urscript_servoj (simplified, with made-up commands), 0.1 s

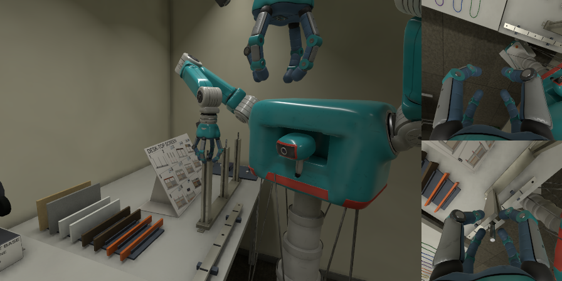R joints 129 76 -116 141 -70 63 138, 296 -237 258, 1 0 -100, -47 88 -1, 37, tips 0 -26 122, 25 0 122, 0 25 122, -25 0 122. L joints 143 37 -126 56 -28 97 -59, 497 150 512, 0 0 -100, 0 -100 0, 50, tips 0 31 123, 32 0 123, 0 -32 123, -32 0 123. Torso joints 396. Base. Camera 800 350 477, -65 -74 -19, -75 66 3
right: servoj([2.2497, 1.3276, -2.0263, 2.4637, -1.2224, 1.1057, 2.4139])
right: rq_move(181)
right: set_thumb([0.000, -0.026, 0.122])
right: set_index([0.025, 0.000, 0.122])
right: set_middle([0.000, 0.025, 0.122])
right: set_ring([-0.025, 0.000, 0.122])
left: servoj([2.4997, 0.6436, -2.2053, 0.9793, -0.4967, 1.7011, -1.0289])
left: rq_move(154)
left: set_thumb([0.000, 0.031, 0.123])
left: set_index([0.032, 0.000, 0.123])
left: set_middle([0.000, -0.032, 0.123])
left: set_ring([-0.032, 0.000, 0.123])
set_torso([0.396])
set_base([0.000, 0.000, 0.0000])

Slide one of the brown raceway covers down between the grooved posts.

right: servoj([2.3174, 1.3740, -1.9659, 2.4141, -1.0930, 1.2105, 2.3284])
right: rq_move(208)
right: set_thumb([0.000, -0.017, 0.119])
right: set_index([0.013, 0.000, 0.117])
right: set_middle([0.000, 0.012, 0.117])
right: set_ring([-0.012, 0.000, 0.117])
left: servoj([2.4990, 0.6429, -2.2053, 0.9779, -0.4967, 1.7014, -1.0294])
left: set_thumb([0.000, 0.032, 0.123])
left: set_index([0.031, 0.000, 0.123])
left: set_middle([0.000, -0.031, 0.123])
left: set_ring([-0.031, 0.000, 0.123])
set_base([0.000, 0.000, 0.0004])
